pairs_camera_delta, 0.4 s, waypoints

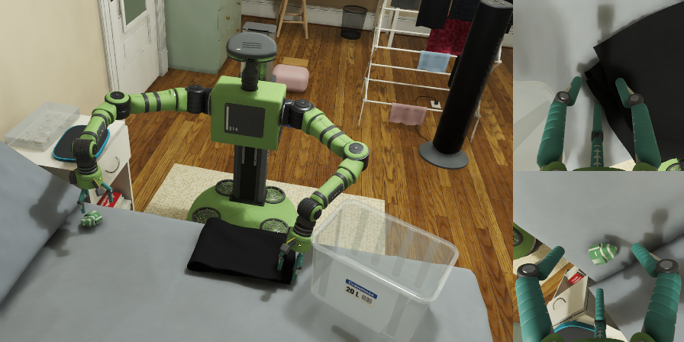R -574 113 1662, -6 81 58, -35 53 -77, 102. L 113 334 1583, -25 92 31, -96 -28 4, 58. Camera 1222, 6 -81 -58

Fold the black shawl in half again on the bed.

R: position x=+0 y=+0 z=+0 | L: position x=-10 y=-4 z=+1 rotation rx=-9.0 ry=-1.9 rz=+0.2 grip=-19
